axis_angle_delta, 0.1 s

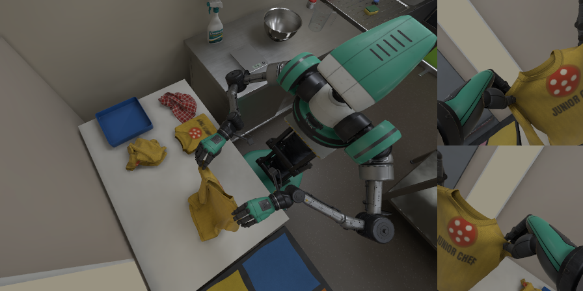R 595 -96 1108, 65 21 -73, 72 15 68, 0, tips 17 36 124, 23 51 126, 3 49 126, -13 47 122, -28 49 109. L 595 130 1107, 66 -14 -74, -72 15 -68, 0, tips 14 -41 125, 21 -51 126, 3 -51 126, -13 -47 122, -27 -49 109. Base. Camera 743 164 1916, -28 -34 -90, -83 55 5

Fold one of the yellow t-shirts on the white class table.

right position: -2.0 0.2 -2.0; rotation: -0.17 0.99 0.00 0.7; thumb: 0.2 3.3 -1.6; index: -0.4 -2.2 -1.0; middle: 0.2 -1.0 -0.6; ring: 0.0 0.1 0.0; little: 0.0 0.0 0.0
left position: -2.0 0.2 -1.9; rotation: 0.25 0.95 0.17 0.5; gripper: 0.0; thumb: 0.5 -3.5 -1.8; index: -0.3 2.1 -1.0; middle: 0.1 1.0 -0.5; little: 0.0 0.0 0.0
